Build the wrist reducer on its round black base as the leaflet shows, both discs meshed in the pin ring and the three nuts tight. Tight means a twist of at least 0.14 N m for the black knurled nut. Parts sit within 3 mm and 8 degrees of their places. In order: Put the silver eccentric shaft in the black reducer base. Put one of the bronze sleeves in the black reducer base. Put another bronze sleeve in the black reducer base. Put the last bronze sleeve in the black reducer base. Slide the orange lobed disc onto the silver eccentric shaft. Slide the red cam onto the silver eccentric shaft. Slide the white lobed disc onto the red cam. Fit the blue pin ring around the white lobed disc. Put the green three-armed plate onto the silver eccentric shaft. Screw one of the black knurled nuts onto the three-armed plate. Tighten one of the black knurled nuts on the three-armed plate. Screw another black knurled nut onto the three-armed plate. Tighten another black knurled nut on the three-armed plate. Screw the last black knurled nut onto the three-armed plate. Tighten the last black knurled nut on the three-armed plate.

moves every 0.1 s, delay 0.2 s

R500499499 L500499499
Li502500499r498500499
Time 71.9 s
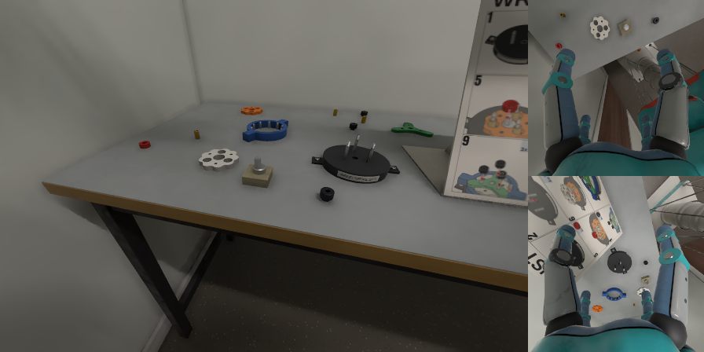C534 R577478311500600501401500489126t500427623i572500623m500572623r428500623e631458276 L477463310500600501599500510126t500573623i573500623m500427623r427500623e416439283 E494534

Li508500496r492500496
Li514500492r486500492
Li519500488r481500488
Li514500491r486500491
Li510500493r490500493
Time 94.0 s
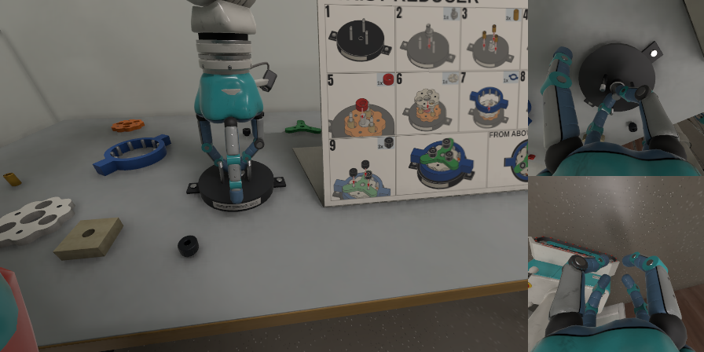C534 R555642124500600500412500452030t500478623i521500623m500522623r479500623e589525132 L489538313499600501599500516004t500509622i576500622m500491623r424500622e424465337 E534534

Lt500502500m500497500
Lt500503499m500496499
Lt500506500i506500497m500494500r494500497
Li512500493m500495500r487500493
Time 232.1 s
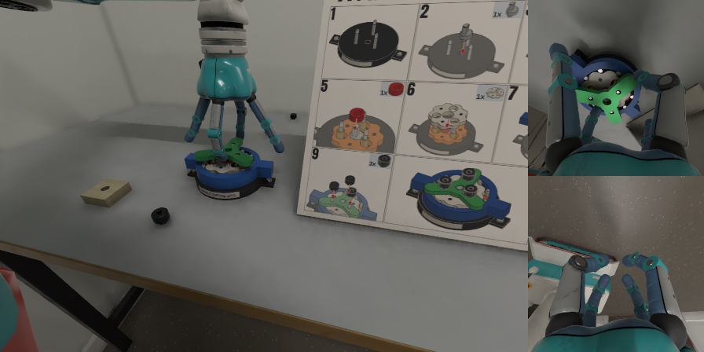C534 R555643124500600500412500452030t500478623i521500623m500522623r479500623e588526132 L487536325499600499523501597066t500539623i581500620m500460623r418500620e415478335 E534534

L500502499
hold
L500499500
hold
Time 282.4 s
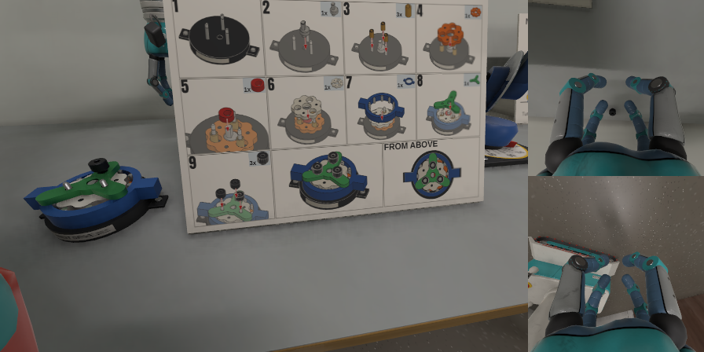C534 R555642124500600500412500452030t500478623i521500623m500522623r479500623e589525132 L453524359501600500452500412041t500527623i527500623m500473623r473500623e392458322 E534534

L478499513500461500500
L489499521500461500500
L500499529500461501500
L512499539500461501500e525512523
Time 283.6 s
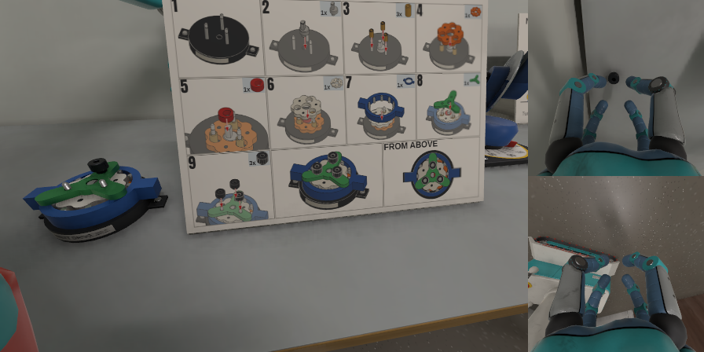C534 R554642124500600500412500452030t500478623i521500623m500522623r479500623e589525131 L451535391500600499586500449041t500527623i527500623m500473623r473500623e409469333 E534534

hold
hold
hold
hold
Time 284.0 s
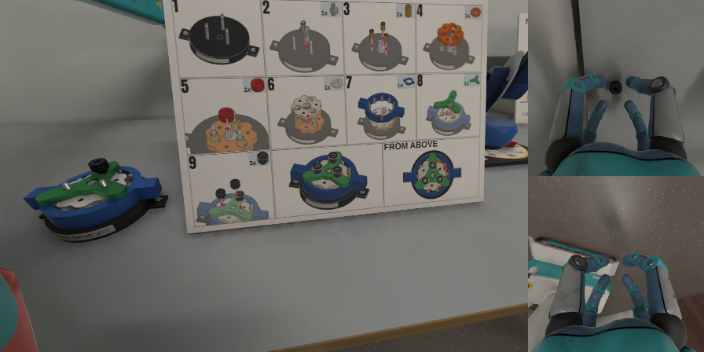C534 R554642124500600500412500452030t500478623i521500623m500522623r479500623e589525131 L451541392500600500586500450041t500527623i527500623m500473623r473500623e410472333 E534534

hold
hold
L499503500
L499508500
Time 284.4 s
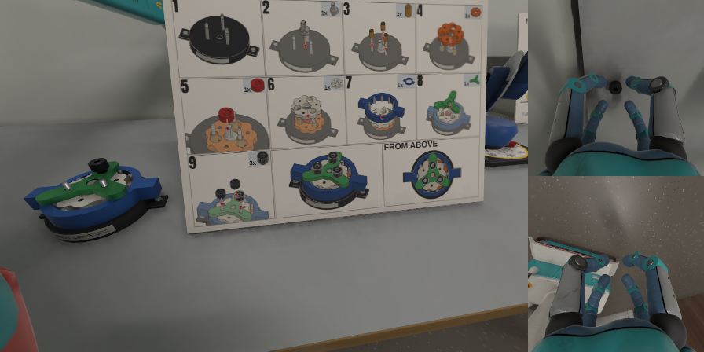C534 R555642124500600500412500452030t500478623i521500623m500522623r479500623e589525131 L451541391500600500586500450041t500527623i527500623m500473623r473500623e410472333 E534534

L499510500
L500508500
hold
hold
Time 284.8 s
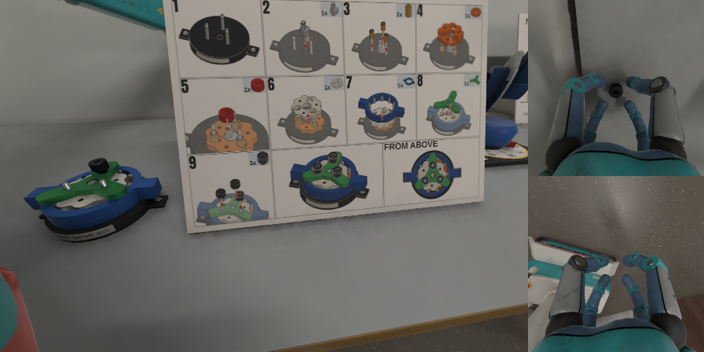C534 R555642124500600500412500452030t500478623i521500623m500522623r479500623e589525131 L451544392500600500586500450041t500527623i527500623m500473623r473500623e410473333 E534534

hold
Lt500496500i495500500m500505500r505500500
hold
Lt500496500i495500500m500505500r505500500
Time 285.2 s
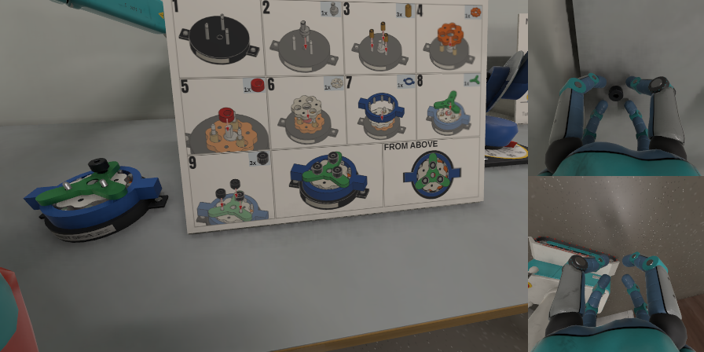C534 R554642124500600500412500452030t500478623i521500623m500522623r479500623e589525131 L451545392500600500586500450041t500527623i527500623m500473623r473500623e411474333 E534534

Lt500496500i495500500m500505500r505500500
Lt500496500i495500500m500505500r505500500
Lt500496500i494500500m500505500r505500500
Lt500496500i494500500m500506500r505500500
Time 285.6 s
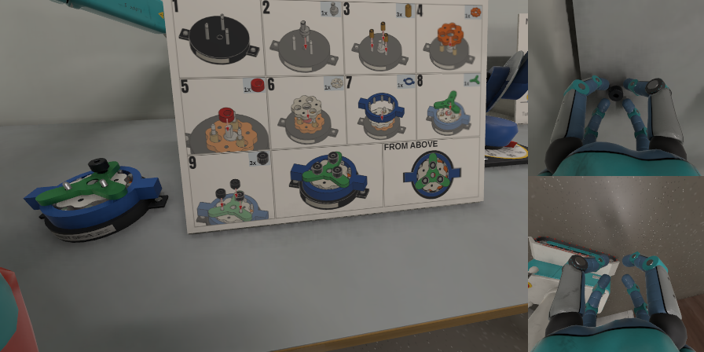C534 R554642124500600500412500452030t500478623i521500623m500522623r479500623e589525132 L451545392500600500586500450030t500522623i521500623m500479623r478500623e411474333 E534534

Lt500496500i494500500m500506500r505500500
Lt500496501i494500500m500506500r505500500
Lt500496500m500506499r506500499
Lt500499500i497500499m500503499r503500499
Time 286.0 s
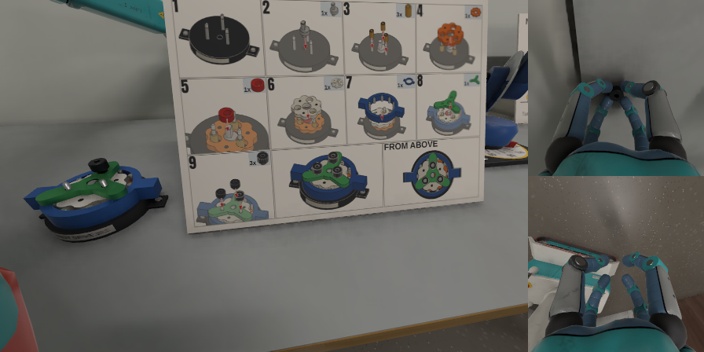C534 R554642124500600500412500452030t500478623i521500623m500522623r479500623e589525132 L451545392500600500586500450019t500517623i515500624m500485624r484500623e411474333 E534534

L500500499t500495497i490500495m500510495r509500496
Lt500490494i483500490m500516490r516500491
Lt500488493i479500488m500520488r519500489
Li480500488m500519489
hold
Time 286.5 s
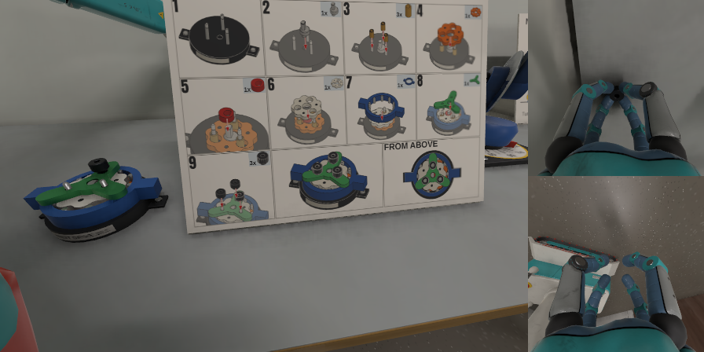C534 R555642124500600500412500452030t500478623i521500623m500522623r479500623e589525132 L451545391500600500586500450015t500515623i513500624m500487624r485500624e410474333 E534534

hold
L500490500
L500480500
L500468500
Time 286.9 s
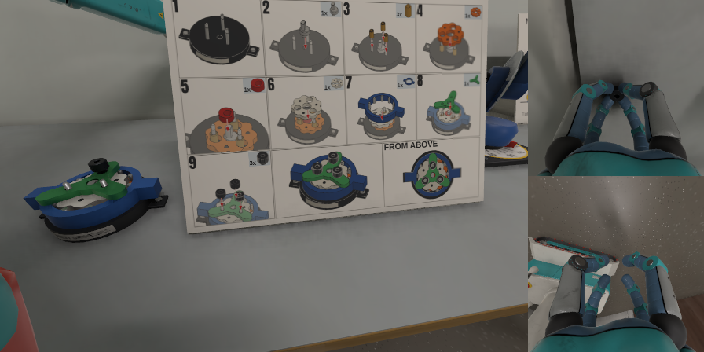C534 R554642124500600500412500452030t500478623i521500623m500522623r479500623e589525131 L451545391500600500586500450014t500515622i513500623m500487623r486500623e410474333 E534534

L501460497
L507460487500503500500
L517467475500507500500
L533480470500512500500
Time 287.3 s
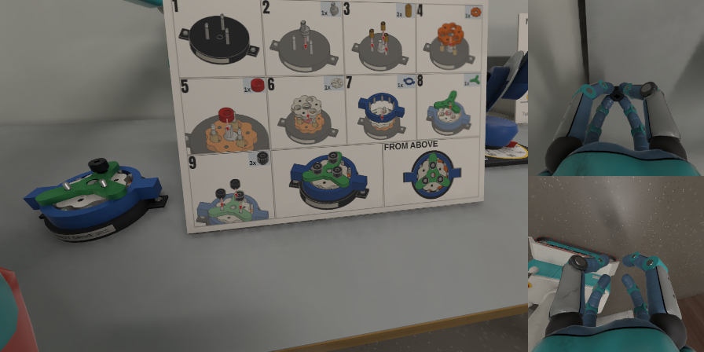C534 R554642124500600500412500452030t500478623i521500623m500522623r479500623e589525131 L451531390500600500586500449014t500515622i513500623m500487623r486500623e409468332 E534534

L545493473499515500500
L548499487499515500500
L542499500500512500500
L531499505500508500500
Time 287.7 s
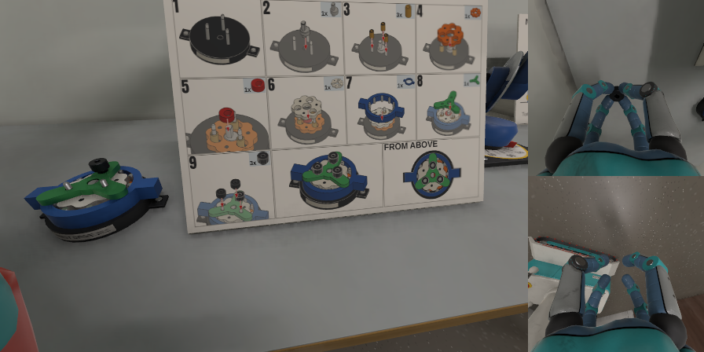C534 R555642124500600500412500452030t500478623i521500623m500522623r479500623e589525132 L467524379500600500575500434014t500515622i513500623m500487623r486500623e409464333 E534534

L519499505500504500500e519500505
L509499503500502499500
hold
L499499499500500500500
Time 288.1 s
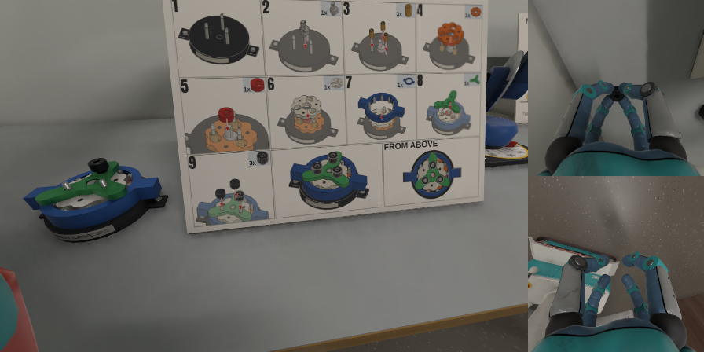C534 R554642124500600500412500452030t500478623i521500623m500522623r479500623e589525131 L479524381500600500567500426014t500515622i513500623m500487623r486500623e421466336 E534534

hold
L500499500
hold
B500500502
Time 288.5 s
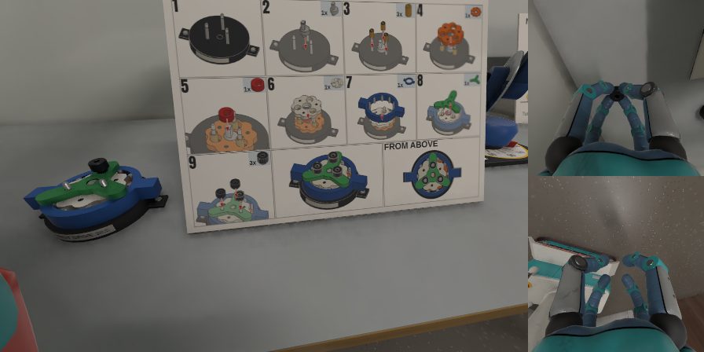C534 R554642124500600500412500452030t500478623i521500623m500522623r479500623e589525131 L479524381500600500567500426014t500515622i513500623m500487623r486500623e421466337 E534534

B499500509
B498500521
L498498499 B498500533
R500499500 L497498499 B497501542
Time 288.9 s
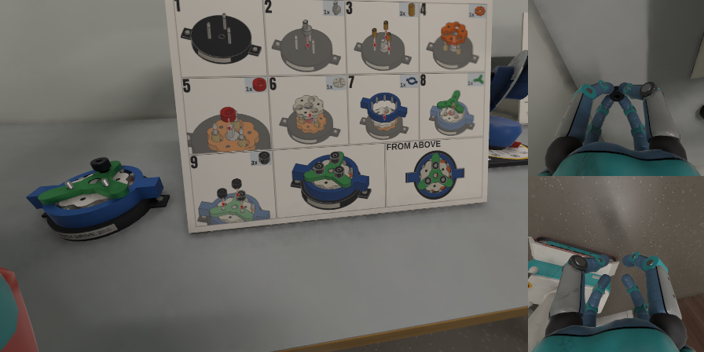C534 R554642124500600500412500452030t500478623i521500623m500522623r479500623e588525131 L479524381500600500567500426014t500515622i513500623m500487623r486500623e422466337 E534534

B496502551
B496502560
B496504567
R500499501 L499499500 B495505572
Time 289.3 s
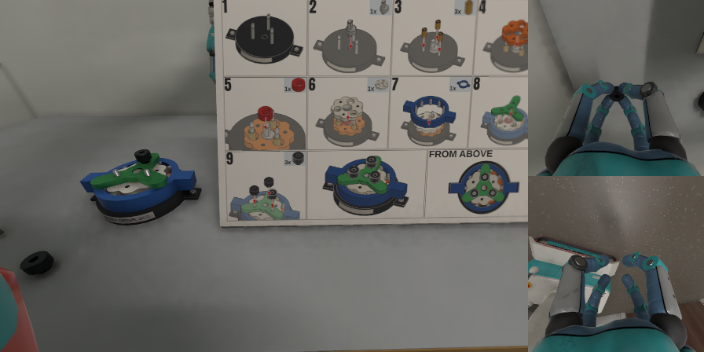C534 R555642124500600500412500452030t500478623i521500623m500522623r479500623e587525130 L479524381500600500567500426014t500515622i513500623m500487623r486500623e424466338 E534534

R501499501 B494506578
B494508584
B495510585
B494510586
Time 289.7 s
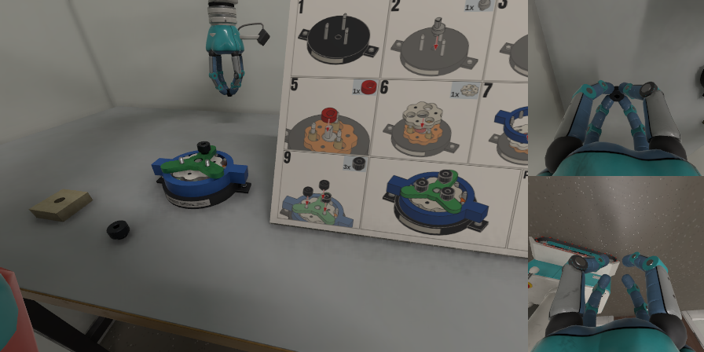C534 R555642124500600500412500452030t500478623i521500623m500522623r479500623e587525129 L478523381500600500567500426014t500515622i513500623m500487623r486500623e424466339 E534534

L499499500 B492512583
B491514577
B492517575
R500499501 B492518573
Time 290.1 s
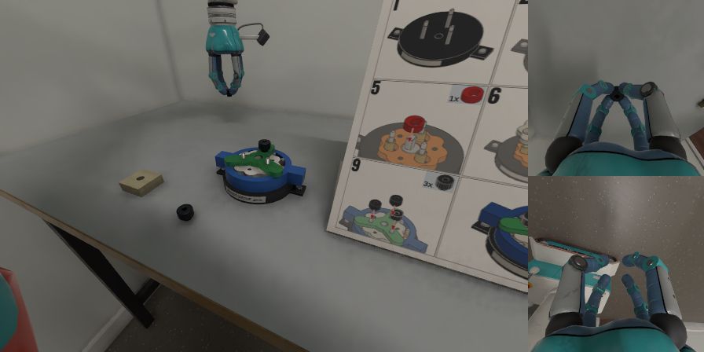C534 R555642124500600500412500452030t500478623i521500623m500522623r479500623e587525130 L478524381500600500567500426014t500515622i513500623m500487623r486500623e424466338 E534534

L500499500 B493519562
B493521552
R500499500 L501499501 B494523542
B495523535
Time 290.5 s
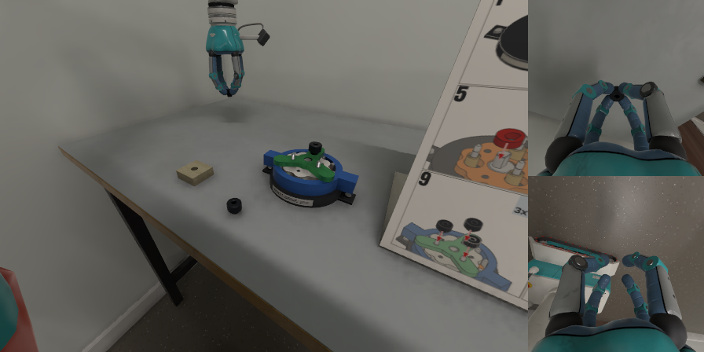C534 R555642125500600500412500452030t500478623i521500623m500522623r479500623e588525130 L478524381500600500567500426014t500515622i513500623m500487623r486500623e423466338 E534534

R500499500 B497524525
hold
L500499500
R499499499 L501498499
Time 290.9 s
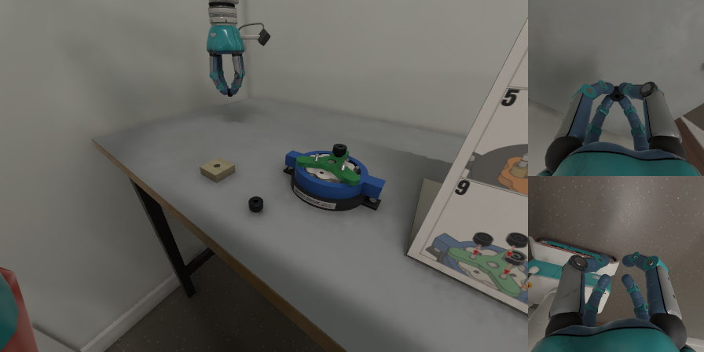C534 R555642124500600500412500452030t500478623i521500623m500522623r479500623e589525131 L479524381500600500567500426014t500515622i513500623m500487623r486500623e422466337 E534534

hold
hold
hold
hold
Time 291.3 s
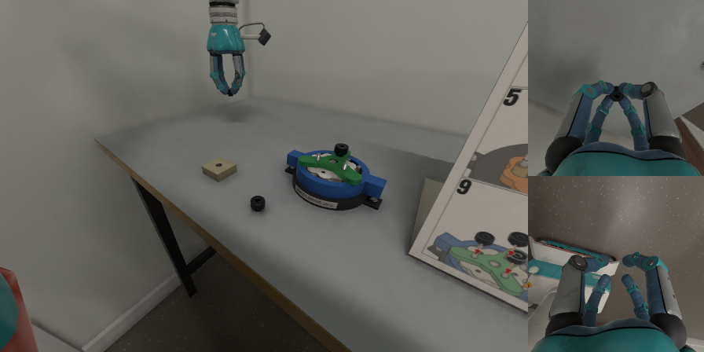C534 R554642124500600500412500452030t500478623i521500623m500522623r479500623e589525131 L479524381500600500567500426014t500515622i513500623m500487623r486500623e421466337 E534534

hold
hold
hold
L502501496500495500500 B500500500
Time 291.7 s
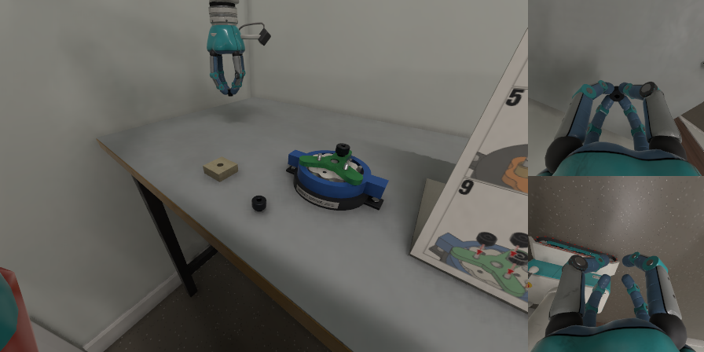C534 R554642124500600500412500452030t500478623i521500623m500522623r479500623e589525131 L479524381500600500567500426014t500515622i513500623m500487623r486500623e421466337 E534534

L504503492500489500500
L506502486500481500500
R499499498 L514500482500475500500
R499499499 L518500478500469500500
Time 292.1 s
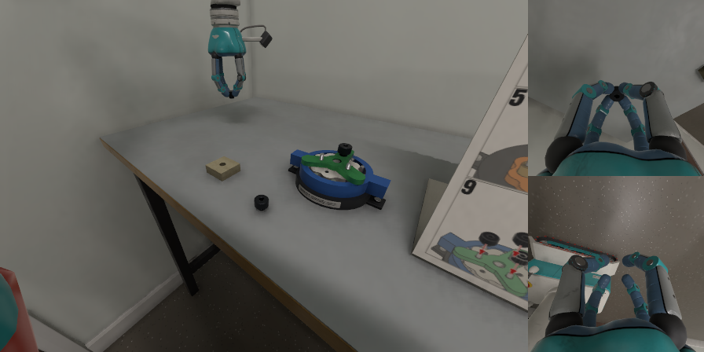C534 R554642124500600500412500452030t500478623i521500623m500522623r479500623e589525132 L480525379500600500576500435014t500515622i513500623m500487623r486500623e421466337 E534534

L518498474500463500500
R499499499500501500500 L518498472500461500500
L517499472500460501500
R500499500 L516499472500460501500
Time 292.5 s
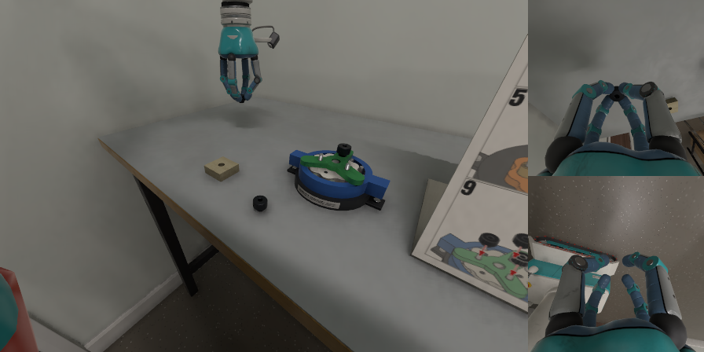C534 R554642124500600500412500452030t500478623i521500623m500522623r479500623e589525131 L488525368500600500598500479014t500515622i513500623m500487623r486500623e422466337 E534534

L516498471500460500500
R501499500500499500500 L517498471500459500500m500518490r519500489
L517498473500460500500
R501499501 L517499472500460500500
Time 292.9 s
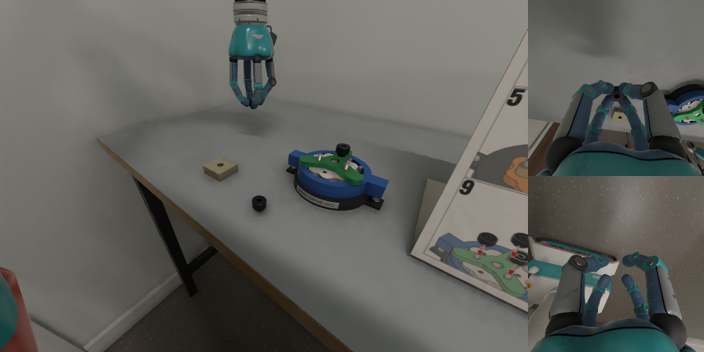C534 R554642124500600500412500453030t500478623i521500623m500522623r479500623e588525131 L496525356500600500592500538014t500515622i513500623m500487623r486500623e425466337 E534534

L516499472500459500500e513496502
L517499472500459500500e514496501
L518498472500460500500
L517499472500460501500
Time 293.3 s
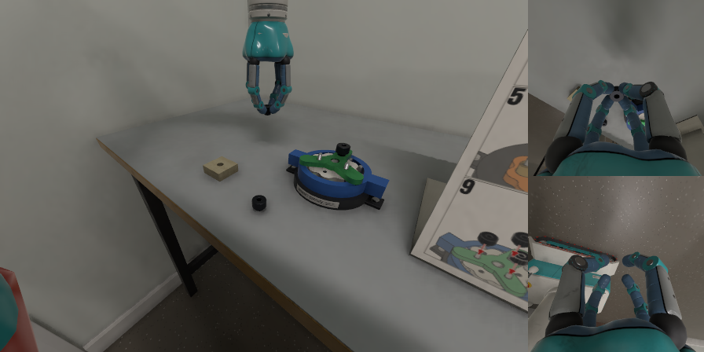C534 R554642124500600500412500452030t500478623i521500623m500522623r479500623e589525131 L503525344500600500553500585014t500515622i513500623m500487623r486500623e430465338 E534534

L517499473500460501500
L518498473500460500500
L518499472500460500500
L517499472500460500500
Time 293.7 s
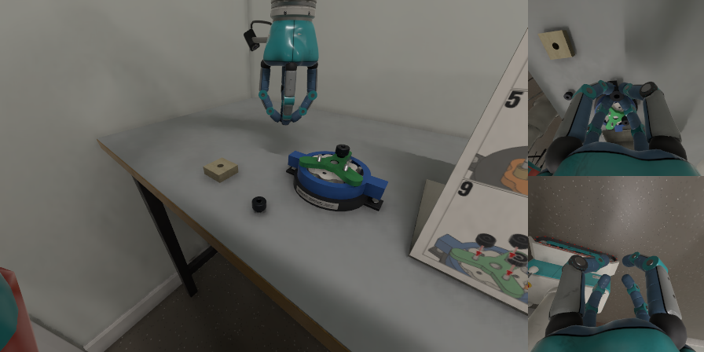C534 R554642124500600500412500452030t500478623i521500623m500522623r479500623e589525132 L511525332500600500495500600014t500515622i513500623m500487623r486500623e438466338 E534534

L517499474500462500500
L515500476500466500500
L511502481500473500500
L507506487500481500500
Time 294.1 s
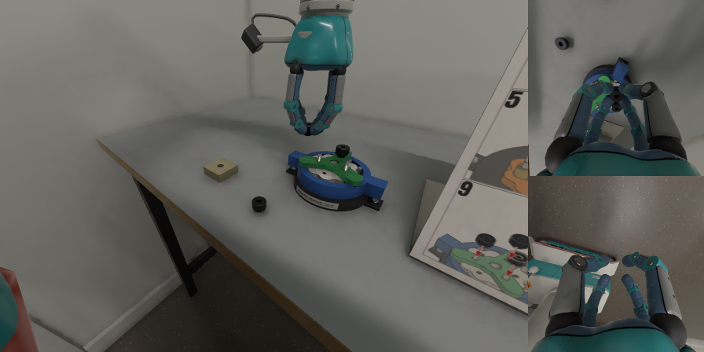C534 R554642124500600500412500452030t500478623i521500623m500522623r479500623e589525132 L519526320500600500441500581014t500515622i513500623m500487623r486500623e447466338 E534534

L504509493500489500500
L502506497
L500501499500499500500
hold
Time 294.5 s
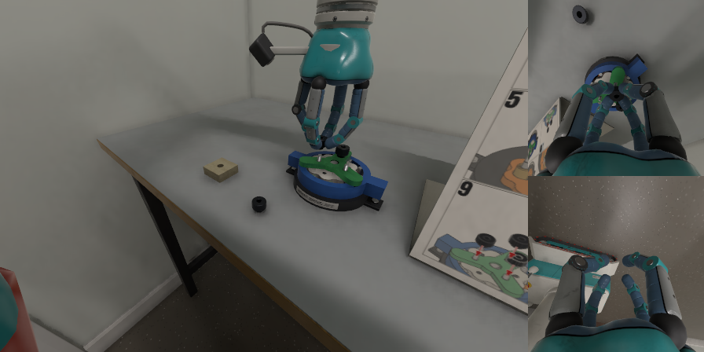C534 R554642124500600500412500452030t500478623i521500623m500522623r479500623e589525132 L522529315500600500423500564014t500515622i513500623m500487623r486500623e452468337 E534534

hold
hold
hold
hold
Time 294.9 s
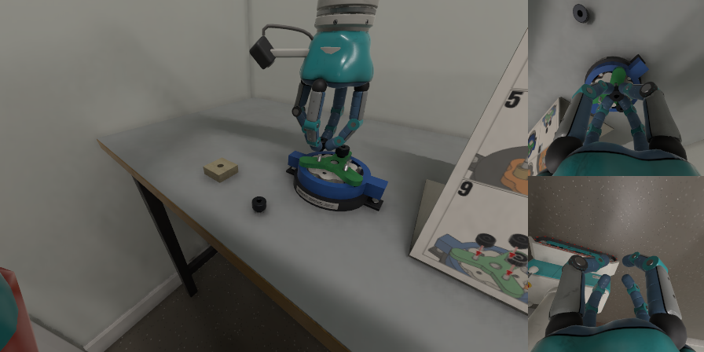C534 R554642124500600500412500452030t500478623i521500623m500522623r479500623e589525132 L522529315500600500423500564014t500515622i513500623m500487623r486500623e453469337 E534534

L501501500501499500500
L502503500501498500500
L502504499500498500500
L501504499
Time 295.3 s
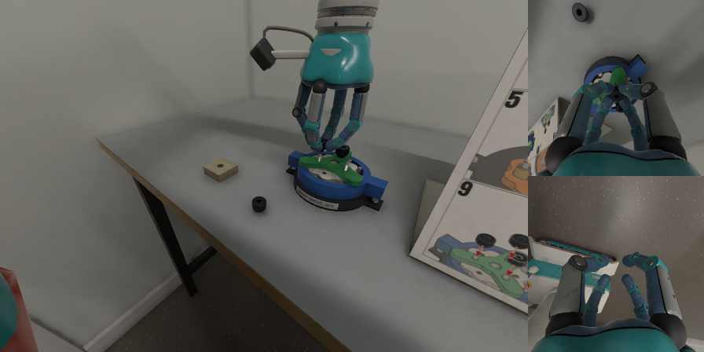C534 R554642124500600500412500452030t500478623i521500623m500522623r479500623e589525132 L522530315500600500422500563014t500515622i513500623m500487623r486500623e453469337 E534534

L500503499500499500500
L500503499
L500503499
L500503500
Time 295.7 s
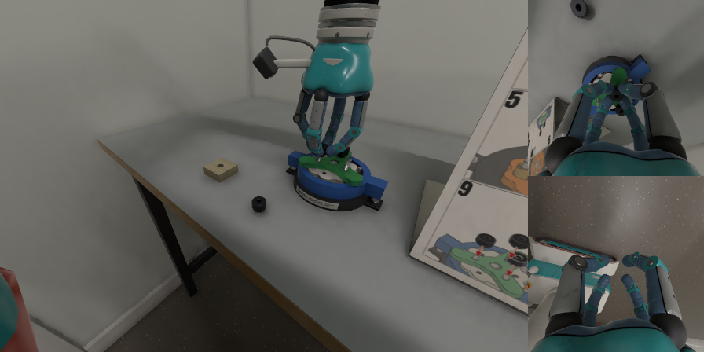C534 R554642124500600500412500452030t500478623i521500623m500522623r479500623e589525132 L523531315500600500421500561014t500515622i513500623m500487623r486500623e454470337 E534534

hold
hold
hold
hold
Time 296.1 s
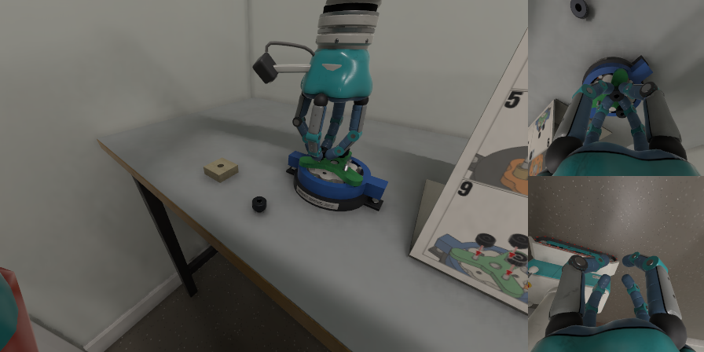C534 R554642124500600500412500452030t500478623i521500623m500522623r479500623e589525132 L522533314500600500421500561014t500515622i513500624m500487623r486500623e454471337 E534534

hold
L500500501500525499500
L500500501500550499500
L500499501500558500500
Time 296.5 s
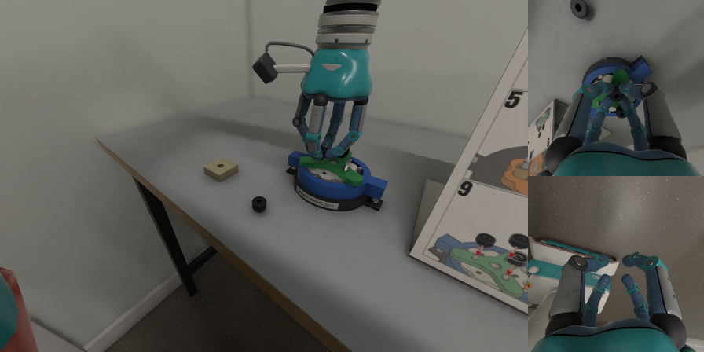C534 R554642124500600500412500452030t500478623i521500623m500522623r479500623e589525132 L522533314500600500424500565014t500515622i513500624m500487623r486500623e454471337 E534534

L500499501500560500500e501496500
L501499501500559499500
L501499501500560499500
L501499501500560500500
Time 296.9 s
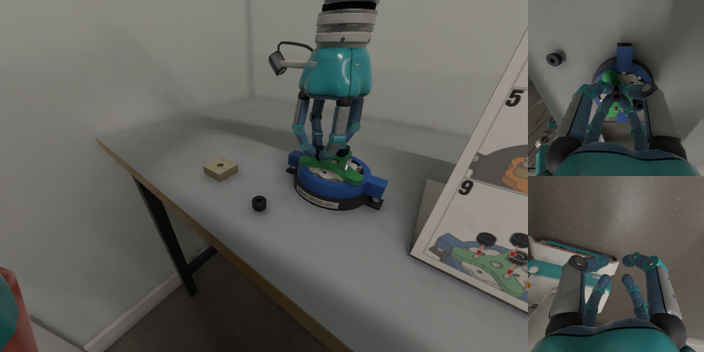C534 R554642124500600500412500452030t500478623i521500623m500522623r479500623e589525132 L522532315501600500501500600014t500515622i513500624m500487623r486500623e453469337 E534534

L501499501501559500500
L501499501500559499500
L501499501500559499500e500497500
L501499500500559499500
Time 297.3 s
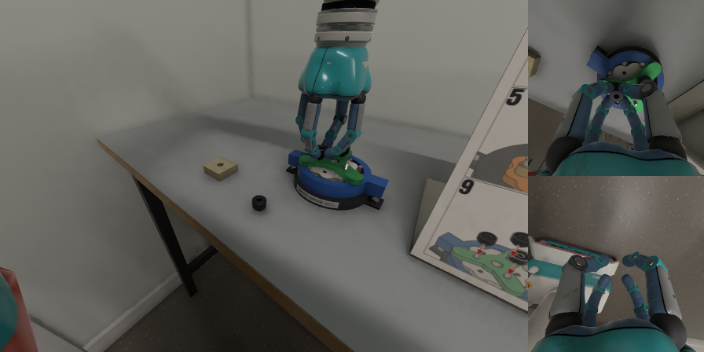C534 R554642124500600500412500452030t500478623i521500623m500522623r479500623e589525132 L522532315501600500579499561014t500514622i513500624m500487623r486500623e453469337 E534534

L501499500500560500500
L501499500500560500500
L501499500500559499500
L501499500500559499500
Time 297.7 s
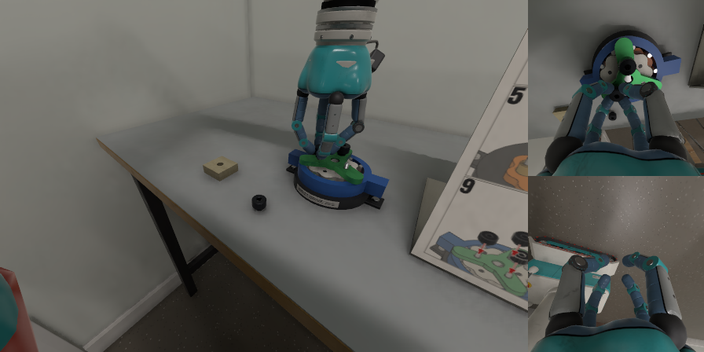C534 R554641124500600500412500452030t500478623i521500623m500522623r479500623e589525131 L522532315500600500597500477014t500514622i513500623m500487623r486500623e453468337 E534534

L501499500500559500500e500497500
L501499499500559500500
L500499499500559500500
L500499500500559500500
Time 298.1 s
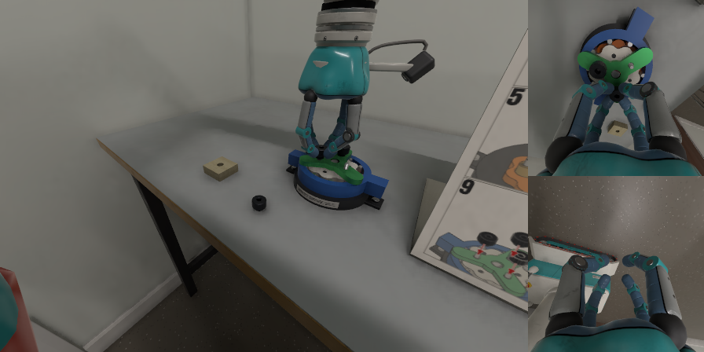C534 R554642124500600500412500452030t500478623i521500623m500522623r479500623e589525131 L522532315501600500542500409014t500515622i513500623m500487623r486500623e453468337 E534534

L500499500500559500500
L500499500500559500500
L500499500500559500500e500497500
L500499500500559500500
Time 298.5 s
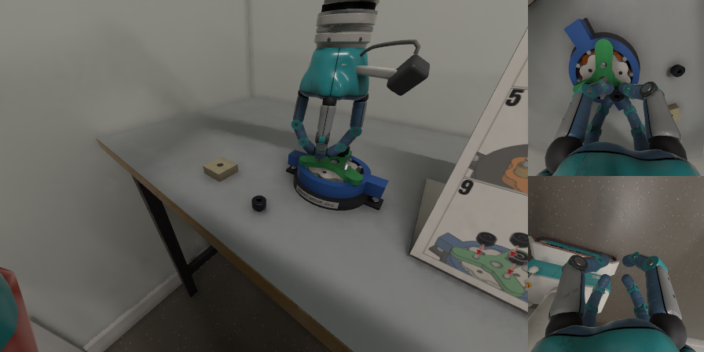C534 R554642124500600500412500452030t500478623i521500623m500522623r479500623e589525132 L522532315501600500456501410014t500515622i513500623m500487623r486500623e453468337 E534534

L499499500500559500500
R500499500 L499499501500559500500
L500499501500554500500
L500499501500534500500
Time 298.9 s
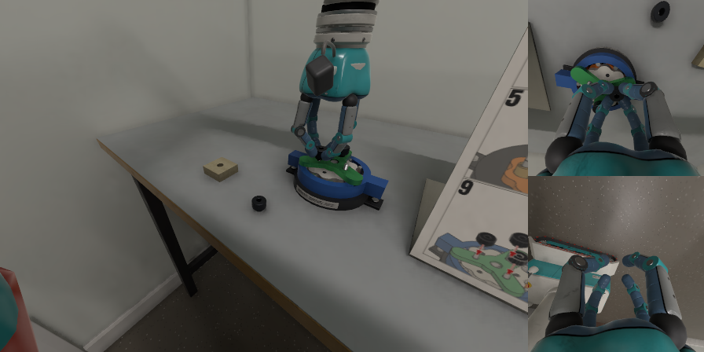C534 R554642124500600500412500452030t500478623i521500623m500522623r479500623e589525132 L522532315501600500402501479014t500515622i513500623m500487623r486500623e453467337 E534534

hold
hold
L500499501501500500500
hold
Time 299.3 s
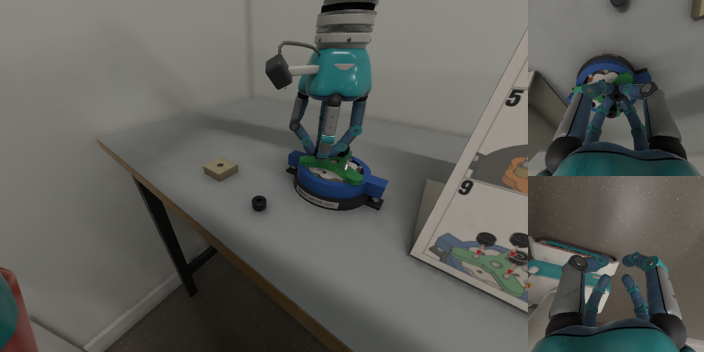C534 R554642124500600500412500452030t500478623i521500623m500522623r479500623e589525132 L522532315501600500402501520014t500515622i513500623m500487623r486500623e453468337 E534534

L500499501500499500500t500492496i484500491m501514493r514500493
L500499501500494500500t500497499i494500498m500505498r505500498
L500499501500485500500t500501500i501500500m500499500r499500500
L500499501500467500500t500502500i502500500m500498500r498500500
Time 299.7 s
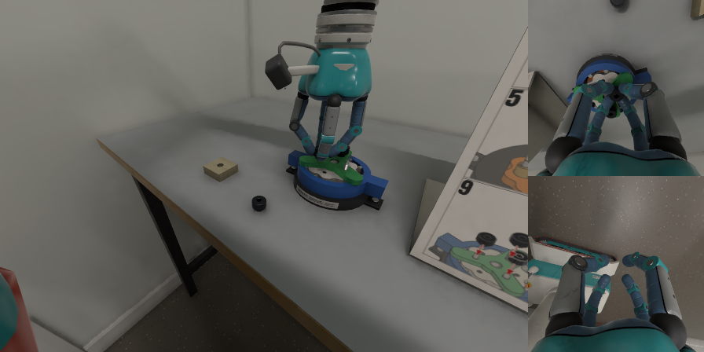C534 R554642124500600500412500452030t500478623i521500623m500522623r479500623e589525132 L522532315501600500402501520014t500515622i513500624m500487623r486500623e453468337 E534534

L500498501500451500500t500503500i503500500m500497500r497500500e500497500
L500498500500444500500t500503500i503500500m500496500r496500500
L500497499500443500500i502500499
L499497499500442500500i504500499m500496500
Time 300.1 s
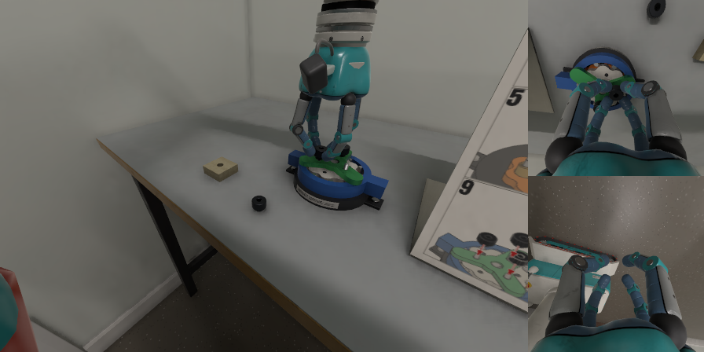C534 R554642124500600500412500452030t500478623i521500623m500522623r479500623e589525131 L523532315501600500407501464020t500518623i517500624m500484624r483500623e453467337 E534534

L499498500500442500500
L500499500500442500500i502500500r499500500
L500499500500441500500
L500499499500442500500
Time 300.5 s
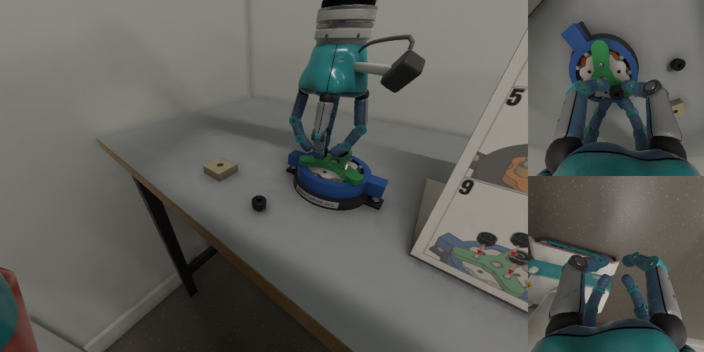C534 R554642124500600500412500452030t500478623i521500623m500522623r479500623e589525131 L522532315501600501468501405026t500519623i520500623m500480624r481500623e453467337 E534534

L500499499500442500500e500498500
L500499500500443500500
L500499500500442500500
L499499499500441500500
